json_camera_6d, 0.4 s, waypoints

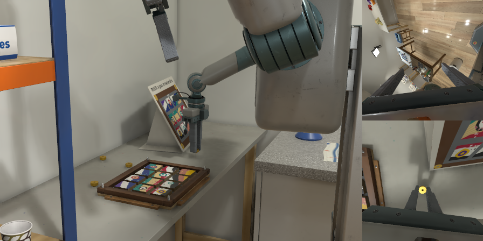R 57 108 1726, 0 97 23, 52 -20 83, 25. L -32 -159 760, 22 79 -57, 19 54 82, 128. Base. Camera 539, 1 -97 -23
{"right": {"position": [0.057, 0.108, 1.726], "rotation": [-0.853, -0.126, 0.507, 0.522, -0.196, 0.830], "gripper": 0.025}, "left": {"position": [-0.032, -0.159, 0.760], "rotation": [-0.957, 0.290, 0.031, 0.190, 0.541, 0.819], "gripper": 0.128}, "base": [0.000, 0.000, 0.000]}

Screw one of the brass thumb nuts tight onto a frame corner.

{"right": {"position": [0.079, 0.099, 1.611], "rotation": [-0.997, -0.020, 0.073, 0.076, -0.223, 0.972], "gripper": 0.000}, "left": {"position": [-0.031, -0.159, 0.759], "rotation": [-0.957, 0.288, 0.036, 0.193, 0.537, 0.821], "gripper": 0.128}, "base": [0.000, 0.000, 0.001]}
